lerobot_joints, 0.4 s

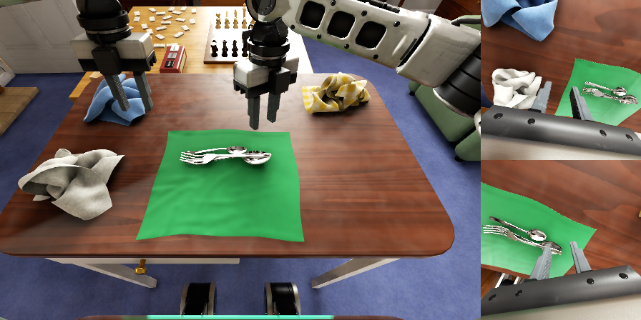R joints 82 17 -79 82 89 -102 31, 449 -47 878, -17 -1 -99, 55 -83 -8, 36. L joints 101 42 -100 90 105 -94 48, 457 207 913, -17 0 -99, 1 -100 0, 36. Torso joints 338. Base. Head 0 54. Camera 113 0 1201, 58 0 -81, 0 -100 0
{"right_j1.pos": 81.5, "right_j2.pos": 17.2, "right_j3.pos": -79.2, "right_j4.pos": 81.8, "right_j5.pos": 89.3, "right_j6.pos": -101.8, "right_j7.pos": 30.7, "right_grip.pos": 32, "left_j1.pos": 100.5, "left_j2.pos": 41.5, "left_j3.pos": -100.3, "left_j4.pos": 89.7, "left_j5.pos": 105.2, "left_j6.pos": -93.6, "left_j7.pos": 47.5, "left_grip.pos": 33, "t1.pos": 338.1, "forward.pos": 0.0, "left.pos": 0.0, "turn_left.pos": 0.0, "pan.pos": 0.0, "tilt.pos": 54.4}

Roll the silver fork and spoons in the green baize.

{"right_j1.pos": 81.0, "right_j2.pos": 18.0, "right_j3.pos": -79.7, "right_j4.pos": 76.0, "right_j5.pos": 91.9, "right_j6.pos": -103.9, "right_j7.pos": 40.8, "right_grip.pos": 32, "left_j1.pos": 96.7, "left_j2.pos": 34.6, "left_j3.pos": -100.9, "left_j4.pos": 82.0, "left_j5.pos": 107.2, "left_j6.pos": -93.9, "left_j7.pos": 46.7, "left_grip.pos": 33, "t1.pos": 338.5, "forward.pos": -0.1, "left.pos": 0.0, "turn_left.pos": 0.0, "pan.pos": 0.1, "tilt.pos": 54.5}
